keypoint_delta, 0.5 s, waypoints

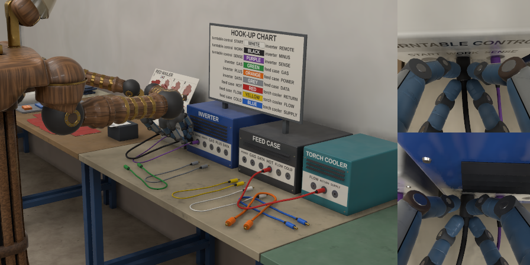R -56 737 2628, 47 79 39, 1 44 -90, 27, tips 0 -20 179, 15 4 178, -4 26 181, -18 4 176. L -155 741 2748, 51 78 36, 86 -44 -27, 18, tips 0 21 178, 20 0 179, 0 -17 180, -17 2 180. Base. Camera 821, 0 26 96, 100 -1 0

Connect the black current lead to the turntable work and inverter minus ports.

R488518487515493489517475531t500500500i505497502m501484493r516500491 L490511494496493512528479504t500499501i500500500m495511495r510495495
